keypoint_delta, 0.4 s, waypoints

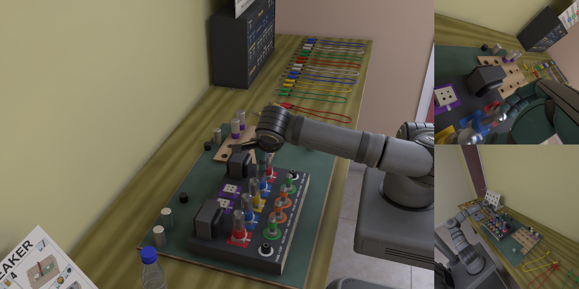R 76 634 845, 0 100 2, -1 -2 100, 34, tips 13 16 105, 17 63 105, 3 63 105. Base. Camera 781, -3 55 83, 100 5 0

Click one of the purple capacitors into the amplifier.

R493449572495500493508501502t500499500i501501500m500500500 B500500500
